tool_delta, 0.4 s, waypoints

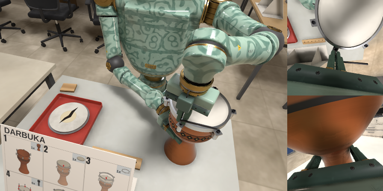R 204 603 371, 60 10 -79, -80 1 -60, 82. L 128 389 290, 1 100 0, 84 0 -54, 4. Base. Camera 732, 4 72 69, 100 -5 0

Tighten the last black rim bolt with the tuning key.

R501499500500500500490 L502506500500501406496 B500500500
